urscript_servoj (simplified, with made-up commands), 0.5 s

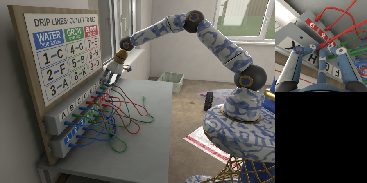R joints 56 47 37 77 -35 38 -92, 628 -351 172, 43 -18 -89, 19 98 -10, 6, tips 0 -15 146, 7 9 145, -2 7 143. Torso joints 513. Base. Camera 632 582 529, -17 -90 -40, -98 18 0
servoj([0.9696, 0.8289, 0.6513, 1.3362, -0.6064, 0.6686, -1.6099])
rq_move(244)
set_thumb([0.000, -0.015, 0.146])
set_index([0.007, 0.009, 0.145])
set_middle([-0.002, 0.007, 0.143])
set_torso([0.513])
set_base([0.000, 0.000, 0.0000])

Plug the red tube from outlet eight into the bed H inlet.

servoj([0.9710, 0.8304, 0.6546, 1.3403, -0.6063, 0.6598, -1.6142])
rq_move(254)
set_thumb([0.000, -0.002, 0.139])
set_index([-0.006, -0.002, 0.135])
set_middle([0.007, -0.002, 0.135])
set_base([0.000, 0.000, -0.0002])
